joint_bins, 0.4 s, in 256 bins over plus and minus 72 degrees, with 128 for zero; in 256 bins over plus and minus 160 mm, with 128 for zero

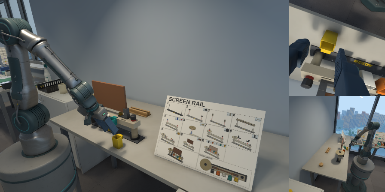R joints 50 0 141 38 35 -97, 326 -211 121, 38 10 -92, -28 96 -2, 55. Torso joints 63. Base. Camera 5 -1027 588, 54 77 -34, 80 -59 -7

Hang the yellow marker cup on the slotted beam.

129 128 130 132 127 126 156 128 128 128 128
